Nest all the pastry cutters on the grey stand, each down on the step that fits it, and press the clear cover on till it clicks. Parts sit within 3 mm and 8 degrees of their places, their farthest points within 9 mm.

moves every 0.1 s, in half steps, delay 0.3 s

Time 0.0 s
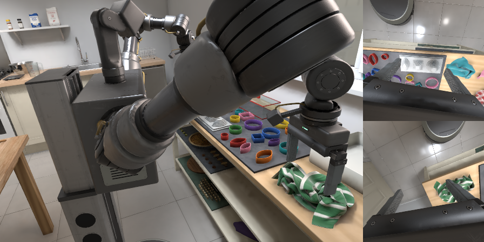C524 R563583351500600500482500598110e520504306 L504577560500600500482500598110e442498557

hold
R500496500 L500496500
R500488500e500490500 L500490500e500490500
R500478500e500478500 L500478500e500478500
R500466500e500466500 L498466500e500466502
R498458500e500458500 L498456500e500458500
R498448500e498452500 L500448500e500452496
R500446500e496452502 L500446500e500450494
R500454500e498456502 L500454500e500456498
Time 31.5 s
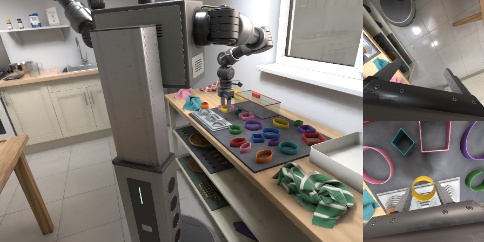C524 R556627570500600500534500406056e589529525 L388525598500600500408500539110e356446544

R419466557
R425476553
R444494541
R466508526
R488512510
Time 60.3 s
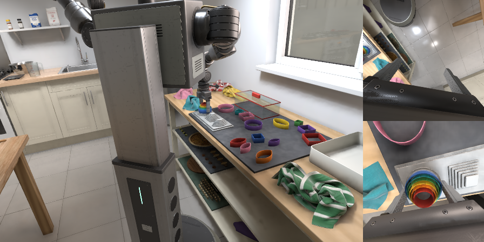C524 R528634589501600501534500406084e550535541 L388525598500600500408500539110e356445544

hold
R500490498
R502472498
R510448494
R520428482e560444499
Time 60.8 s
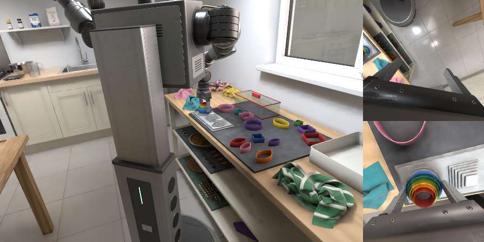C524 R528634589501600501534500406089e550535541 L388525598500600500408500539110e356445544

R540426464
R561440443
R577462431498500502519
R585480425
R585496421
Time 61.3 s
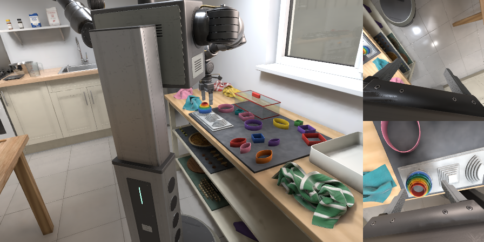C524 R534619584502600501534500406089e562525540 L387525598500600500408500539110e356446544

R587504421
R585508423e587492435
R585512423
R585512423
R585514423
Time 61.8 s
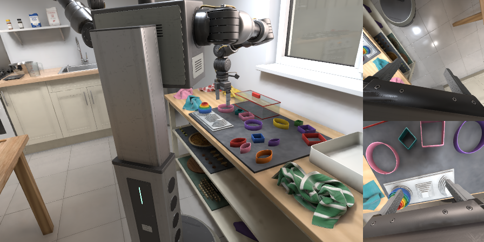C524 R555616565501600501534500406108e589521527 L388525598500600500408500539110e356446544

R585520423
R581528425
R575538431
R565550439
R548552458
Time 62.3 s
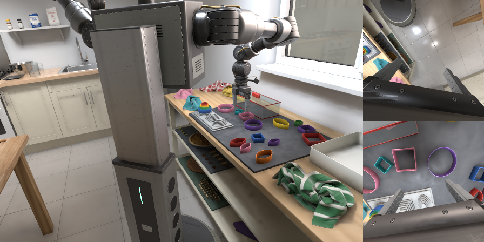C524 R577620546501600500534500406108e609521508 L388525598500600500408500539110e356446544

R528548476e506520480
R512534492500500502500
hold
R498504500500500500500
hold
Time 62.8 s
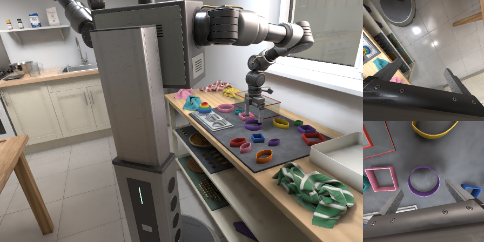C524 R589632535500600500534500406108e616526494 L388525598500600500408500539110e356446544

hold
R500518498
R500534498
R500542498500502500500
R500534500
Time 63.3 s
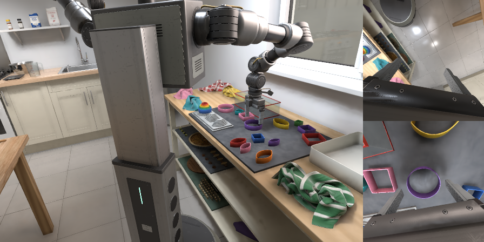C524 R589633535500600500534500406108e616527494 L388525598500600500408500539110e356445544

R500520500
hold
hold
R498500500500500500482
hold
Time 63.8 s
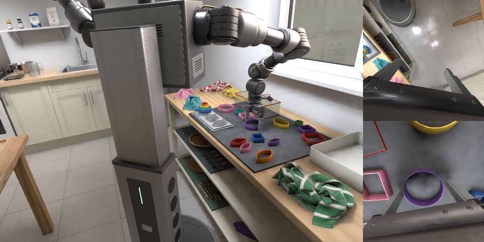C524 R589641535500600500533500406108e614532494 L388525598500600500408500539110e356445544

R500502500
hold
R500498500
R498488502500500500494
R494472506
R474458522
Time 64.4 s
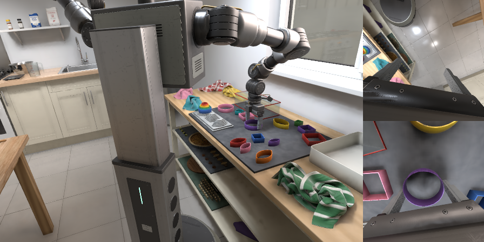C524 R589641535500600500533500406093e614532495 L388525598500600500408500539110e356445544

R452448542
R433450561
R423456571e453480578
R415464577e443484583
R415468577e435486583
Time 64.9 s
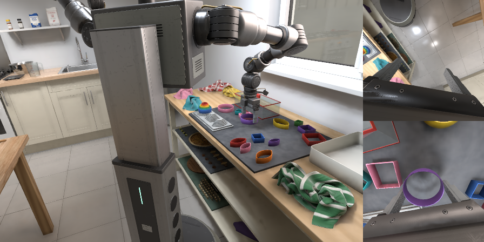C524 R583632540500600500533500406093e613529498 L388525597500600500408500539110e356445544

R415472575
R415472577
R413472577
R413474577
R413476579
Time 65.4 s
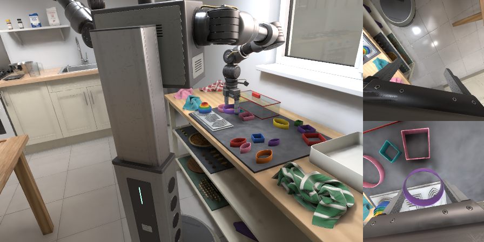C524 R561624560500600500533500406093e598525518 L388525598500600500408500539110e356446544

R415478577
R417480575
R425486569
R442496551
R462504532
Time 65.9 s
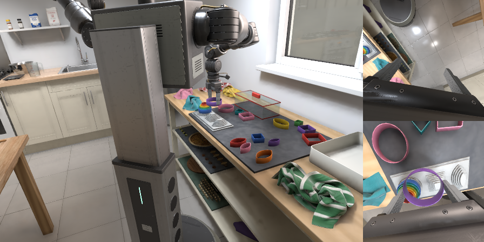C524 R539618579500600499533499406093e576523535 L388525598500600500408500539110e356446544

R482506516
hold
hold
hold
hold
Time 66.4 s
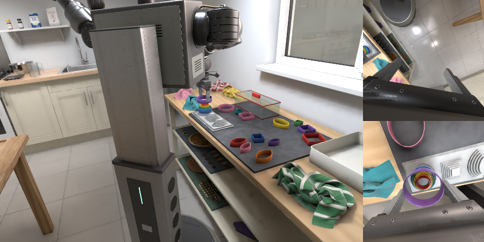C524 R528617589500600500533500406093e557524542 L387525598500600500408500539110e356446544

R500522500
R500544500
R500556498
R500554500
R500552500
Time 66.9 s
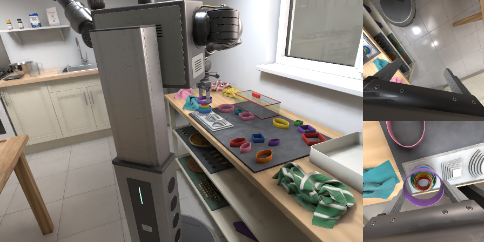C524 R528620589500600500533500406093e557525541 L388525598500600500408500539110e356446544

R500546500
R500536500
R500528500
R500516500
hold
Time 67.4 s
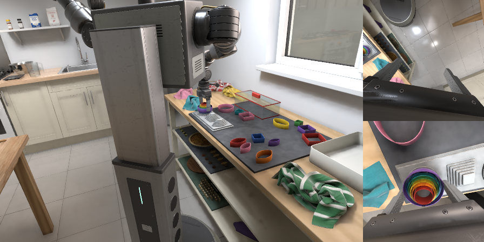C524 R528633589500600500533500406093e551534541 L388525598500600500408500539110e356446544

hold
hold
R500500500500500500510
R500500500500500500505
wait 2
R502496500
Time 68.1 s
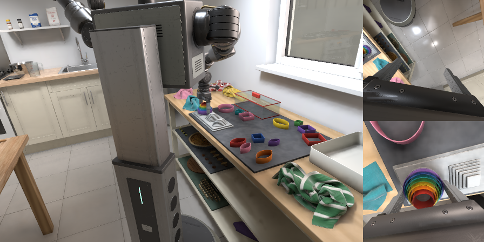C524 R528636589500600500533500406093e549536540 L388525598500600500408500539110e356446544

R502482500
R506464502502498498500
R528452512506488494500e532456506
R554450523510478488500
R578462533512472482500
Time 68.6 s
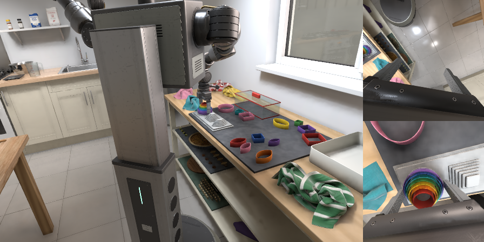C524 R528634589500600500533500406098e550535540 L388525598500600500408500539110e356446544

R584480535512470480500
R566492527514470480500
R540496520514468482500
R548502524514468482500
R574506533514470480512
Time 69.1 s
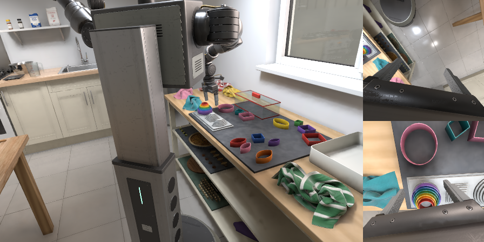C524 R542625595511599509550502413098e558526541 L388525598500600500408500539110e356446544

R582520537514470480500
R574532533514472482500e524536486
R550540524510480488500e516544484
R526538512506488494500
R508522504
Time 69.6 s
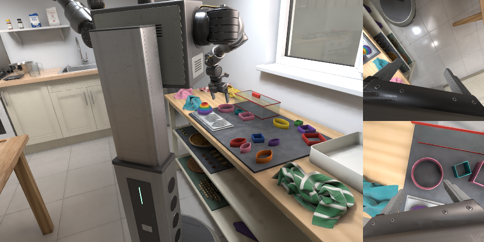C524 R558626602522594525572501431098e563525539 L388525598500600500408500539110e356446544

hold
hold
hold
hold
R500520498
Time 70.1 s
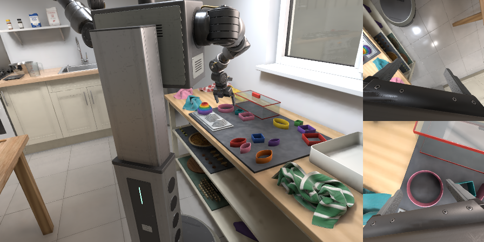C524 R565633606525592532579500439110e565532537 L388525598500600500408500539110e356446544

R500536498502502498500
R498542498
R498534502e484538492
R500522500
hold
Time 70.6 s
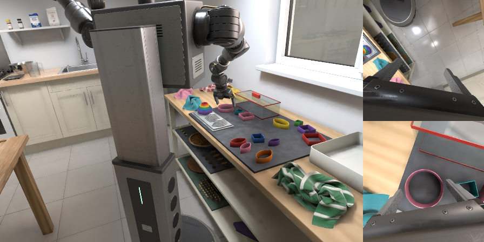C524 R565637605525591532579500438110e564535537 L388525598500600500408500539110e356446544

hold
R500500500500500500489
hold
hold
hold
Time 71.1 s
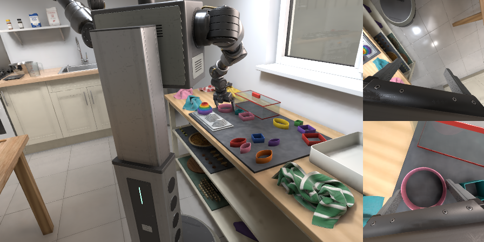C524 R565641605526591532578500438110e561540536 L388525598500600500408500539110e356446544

R500498498
R500490498500500500494
R500476498
R494454498
R486434494
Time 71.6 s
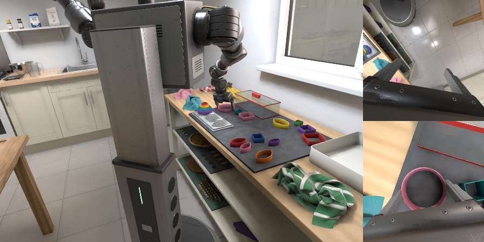C524 R565641605526591532578500438102e561540536 L388525598500600500408500539110e356446544

R470424486
R452422478
R432434469
R418450465
R410466461
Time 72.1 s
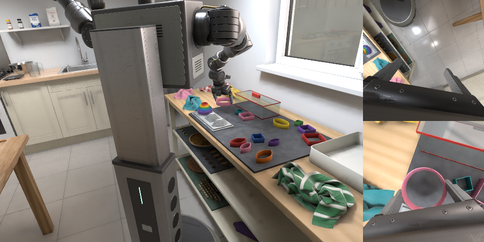C524 R561627603526591533578500438102e568530537 L388525598500600500408500539110e356446544

R408476461
R412486461
R422494465e456498514
R444502475
R466510484
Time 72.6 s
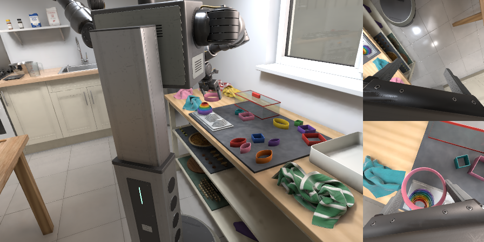C524 R540616594526591533578500438102e565523539 L388525598500600500408500539110e356446544

R484510492
hold
hold
hold
hold
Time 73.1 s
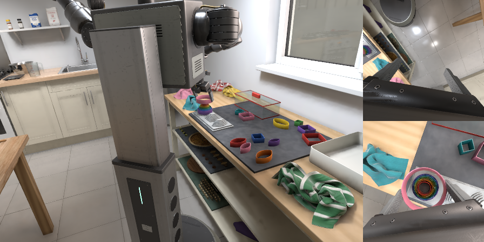C524 R529617590526591532578500438102e557524541 L388525598500600500408500539110e356446544

R500522500
R502546500502500498500
R500562500
R502562500
R500556500
R500548498
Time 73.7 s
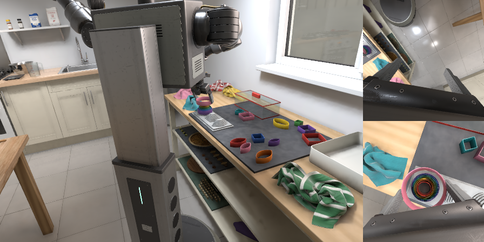C524 R529622589526591532578500438102e556527541 L388525598500600500408500539110e356446544

R500538500
R500530500
R500516500
R500506498
hold
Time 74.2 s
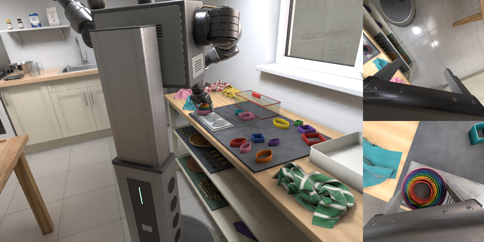C524 R529635590527590533578500438102e553537539 L388525598500600500408500539110e356446544

hold
R500500500500500500510
R500500500500500500505
hold
hold
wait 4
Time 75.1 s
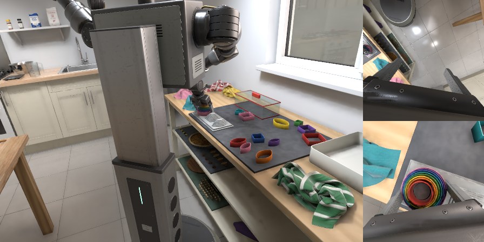C524 R529637590527591533578500438102e552538539 L388525598500600500408500539110e356446544

R502488500
R502470498
R504446498
R510424494e526444510
R524408490500502500500
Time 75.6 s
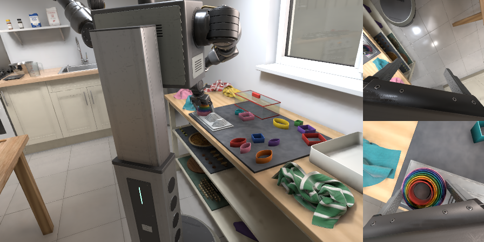C524 R529636590527590533578500438107e552538539 L388525598500600500408500539110e356446544

R542404480500504500500
R560414469500506500500e566422491
R580432461498506500500e572422483
R594454453498508500460e582442471
R602472449498508500460e592464459
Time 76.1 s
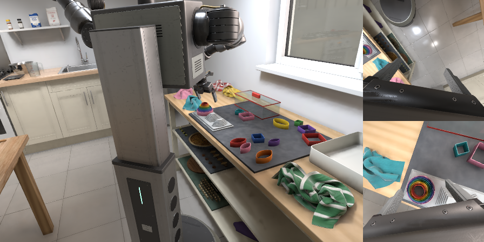C524 R535615587527590533577500437107e562524540 L387525598500600500408500539110e356446544

R603486447498508500460
R605494447500508500460
R605500447500508500468
R603500447498508500500
R603500447498508500500
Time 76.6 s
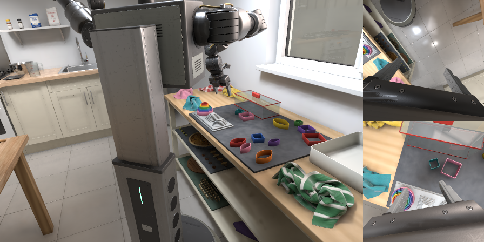C524 R559606575529591531573500432070e582511532 L388525598500600500408500539110e356446544

R604500449500510500500e575492425
R603502447500510500500e571492421
R602500449500508500500e565492417
R603500447500508500500e563494411
R603500447500508500500e555494409
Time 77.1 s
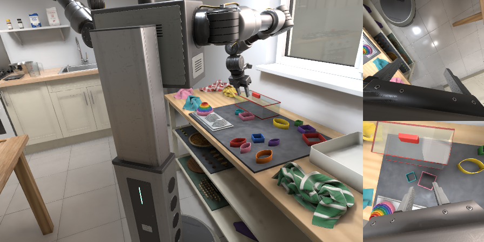C524 R585606562531591528568500426045e604510515 L388525598500600500408500539110e356446544

R603502447500508502500e551494410
R604502449500508502500
R604502449500508500500
R602504449500508500500
R602514449500508500500
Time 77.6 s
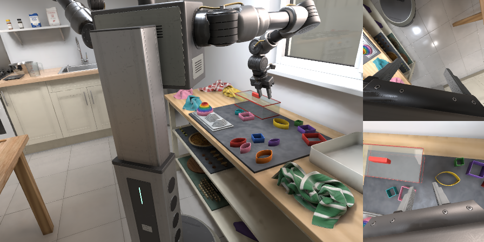C524 R611607549532591526562500422045e619508493 L388525598500600500408500539110e356446544

R600524449500508500500e515510434
R592542453500508500500
R582562459500506500500e504540466
R564580467500506500500e500554482
R544586478
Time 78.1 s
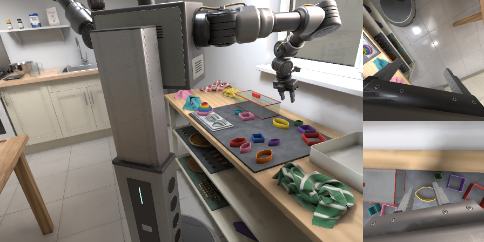C524 R637610536533591523557500418045e626510472 L388525598500600500408500539110e356446544

R524578488
R508560494
R500538500
R498516500
hold
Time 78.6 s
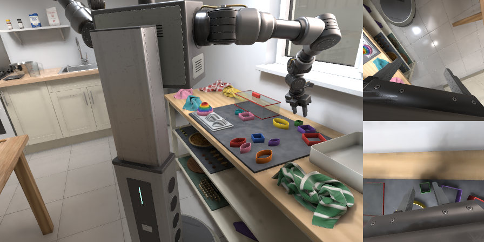C524 R650630529534592522554500416045e626521469 L388525598500600500408500539110e356446544

hold
R500500500
R500502500
R498518500498502500500
R498534500
R498540500
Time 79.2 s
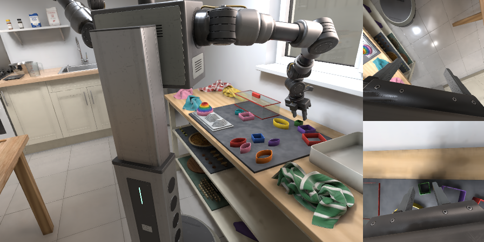C524 R650633529534591522554500416045e625524470 L388525598500600500408500539110e356446544

R500534500
R500520500
hold
hold
R498500500500500498482
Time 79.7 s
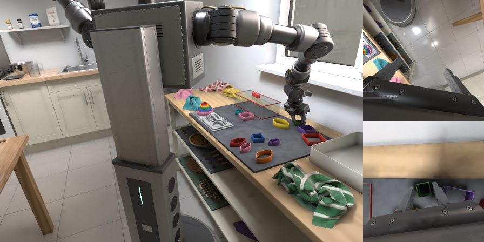C524 R649641529534592521553500415045e623529473 L388525598500600500408500539110e356446544

hold
R500500500500500500500
R502500500
R502498500
R498486500
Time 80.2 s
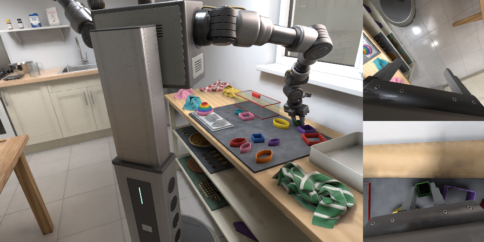C524 R649641529535591521553499415031e623530474 L388525598500600500408500539110e356446544

R492470502500500500494
R472454510500502500500
R446446517500504500500
R420448525500504500500e500470520
R402458531500506500500
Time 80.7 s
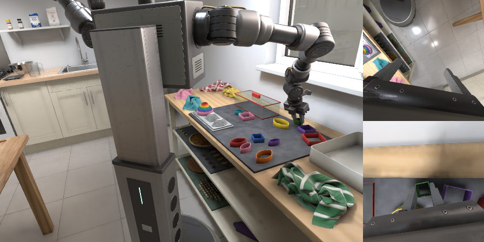C524 R648637530535591521553499415031e624528472 L388525598500600500408500539110e356446544

R392470535498506500500
R388480535498506500500
R388486537500506500500
R388488537500506500500e463506588
R388488535500506500500e451508596
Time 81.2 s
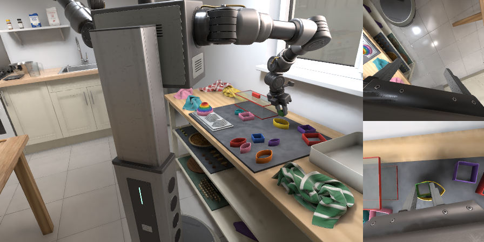C524 R626626537536591520549500413031e623522478 L388525598500600500408500539110e356445544

R386486535500508500500e445508599
R388488535498508500500e439510597
R386488537498506500500e425498605
R388488535500506500500e411478611
R388488535500508500500e397468611
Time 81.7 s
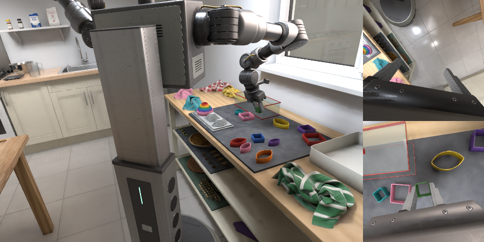C524 R597623546537591518544500410031e613524500 L388525598500600500408500539110e356446544

R388488533500508500500e391468601
R388488535500506500500e387466589
R388488535498506500500e383472577
R388490535498506502500e379476565
R394496531500506502500e384484551
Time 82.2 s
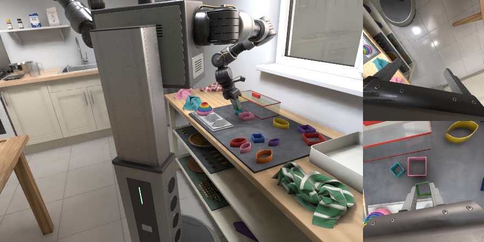C524 R569620555538591516539500408031e590520526 L388525598500600500408500539110e356446544

R404498529500506500500e400496537
R426506523500504500500e424512523
R452512514e450514512
R478510506e480510504
Re496506500
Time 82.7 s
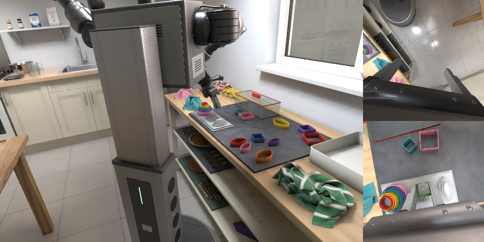C524 R543619563539591513534499406031e561515542 L388525598500600500408500539110e356445544

hold
R502500500500502500500
hold
hold
R498514500
